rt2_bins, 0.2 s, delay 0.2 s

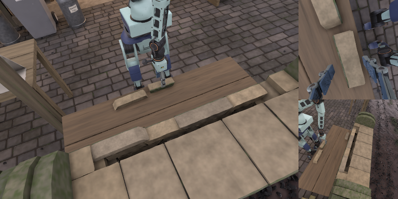R 321 -19 75, 1 1 -100, -100 3 -1, 78. Base. Camera 1019 -276 919, -57 13 -81, 36 93 -10

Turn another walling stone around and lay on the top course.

0 128 129 115 128 128 128 112 128 128 128
